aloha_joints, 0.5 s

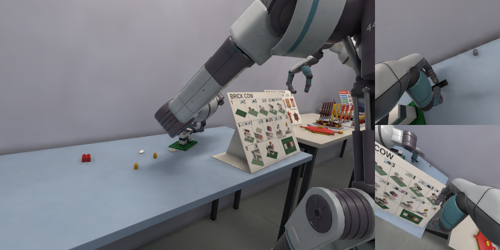R joints 82 55 -55 122 -107 86 -157, 594 -178 338, -17 -14 -98, 78 59 -22, 45, tips 21 26 153, 30 90 155, 5 91 154. L joints 47 33 -36 93 7 -92 78, 748 319 33, 0 -1 -100, -64 -77 1, 2, tips 24 -40 134, 27 -70 136, 9 -55 83. Torso joints 512. Base. Camera -554 477 394, 97 -8 -24, -6 -99 9
[0.823, 0.581, -0.621, 1.631, 0.116, -1.602, 1.365, 0.02, 0.024, -0.040, 0.134, 0.027, -0.070, 0.136, 0.009, -0.055, 0.083, 1.425, 0.956, -0.958, 2.133, -1.865, 1.504, -2.740, 0.37, 0.021, 0.026, 0.153, 0.030, 0.090, 0.155, 0.005, 0.091, 0.154, 0.512, 0.000, 0.000, 0.000]

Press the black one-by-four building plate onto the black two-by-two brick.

[0.806, 0.767, -0.587, 1.840, 0.346, -1.468, 1.053, 0.00, 0.025, -0.050, 0.130, 0.029, -0.061, 0.131, 0.009, -0.056, 0.079, 1.426, 0.956, -0.958, 2.133, -1.864, 1.505, -2.740, 0.37, 0.021, 0.026, 0.153, 0.030, 0.090, 0.155, 0.006, 0.091, 0.154, 0.511, 0.000, 0.000, 0.000]
